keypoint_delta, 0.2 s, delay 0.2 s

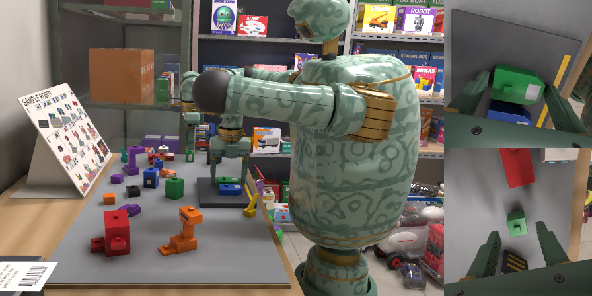R -98 343 1353, 0 100 0, -19 0 98, 47. L 35 372 1075, 0 100 0, 100 0 9, 76. Base. Camera 416, 1 25 97, 100 -5 0

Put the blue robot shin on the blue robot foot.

R500500500 L499491499 B500500500
